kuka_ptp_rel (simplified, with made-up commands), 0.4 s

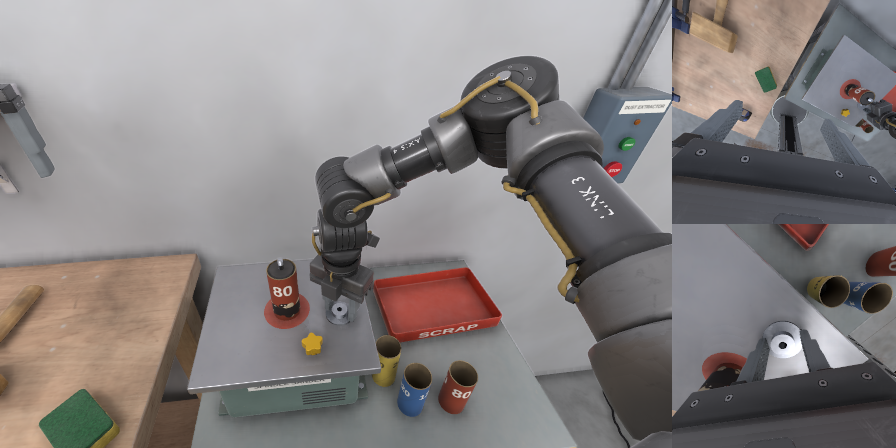R joints 107 22 -127 103 -58 9 -139, 520 -199 215, 0 0 -100, -79 -61 0, 44. L joints 143 6 -140 67 -81 63 132, 567 212 582, 0 0 -100, 0 -100 0, 110. Torso joints 931. Base. Camera 130 -32 754, 74 -30 -61, -37 -93 0

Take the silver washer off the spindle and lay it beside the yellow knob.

R: PTP_REL {A1 5.44, A2 0.98, A3 2.08, A4 2.46, A5 -2.95, A6 4.34, A7 1.20}
R: GRIP(44.0)
L: PTP_REL {A1 0.28, A2 0.54, A3 0.69, A4 0.81, A5 -0.10, A6 -0.57, A7 0.50}
